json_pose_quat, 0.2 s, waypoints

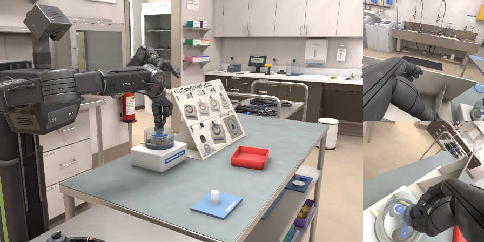R 524 2 1055, 0 -1 -100, 6 100 -1, 23, tips 13 21 104, 20 57 105, 5 56 105, -9 35 47, -18 35 43. L 456 301 1200, 26 -75 -61, -96 -23 -14, 81, tips 13 10 103, 18 -89 104, 3 -89 105, -11 -90 102, -24 -88 86. Base. Camera 897 -1101 1345, -25 94 -24, 97 26 1
{"right": {"position": [0.524, 0.002, 1.055], "rotation": [0.002, -0.030, -1.000, 0.007], "gripper": 0.023, "thumb": [0.013, 0.021, 0.104], "index": [0.020, 0.057, 0.105], "middle": [0.005, 0.056, 0.105], "ring": [-0.009, 0.035, 0.047], "little": [-0.018, 0.035, 0.043]}, "left": {"position": [0.456, 0.301, 1.200], "rotation": [0.223, 0.684, -0.581, 0.381], "gripper": 0.081, "thumb": [0.013, 0.010, 0.103], "index": [0.018, -0.089, 0.104], "middle": [0.003, -0.089, 0.105], "ring": [-0.011, -0.090, 0.102], "little": [-0.024, -0.088, 0.086]}, "base": [0.000, 0.000, 0.000]}

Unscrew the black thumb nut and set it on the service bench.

{"right": {"position": [0.523, 0.003, 1.055], "rotation": [0.004, 0.191, -0.982, 0.000], "gripper": 0.008, "thumb": [0.013, 0.026, 0.103], "index": [0.020, 0.054, 0.104], "middle": [0.005, 0.054, 0.104], "ring": [-0.009, 0.036, 0.047], "little": [-0.018, 0.034, 0.044]}, "left": {"position": [0.455, 0.301, 1.200]}}
